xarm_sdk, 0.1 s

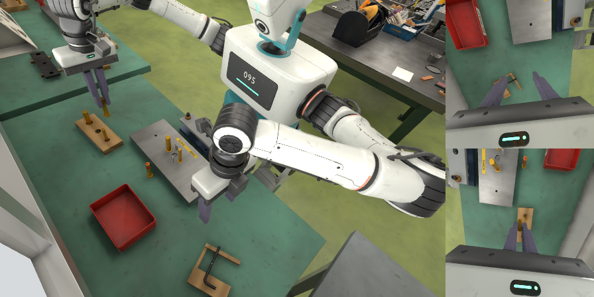R 518 -214 176, 1 -1 -100, 100 8 0, 12. L 437 231 143, 0 0 -100, -100 -8 0, 72. Base. Camera 631 392 647, -48 -44 -76, -77 63 12
right.set_servo_cartesian([518.4, -213.7, 175.8, 179.7, 0.4, 94.5])
right.set_gripper_position(79)
left.set_servo_cartesian([436.5, 231.1, 143.0, 179.9, 0.2, -85.4])
left.set_gripper_position(478)
base.move(0.0, 0.0, 0.0)

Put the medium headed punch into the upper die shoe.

right.set_servo_cartesian([487.7, -166.4, 176.3, 180.0, 0.0, 94.5])
right.set_gripper_position(0)
left.set_servo_cartesian([436.3, 230.9, 143.6, 179.9, 0.2, -85.5])
base.move(0.1, 0.0, 0.0)
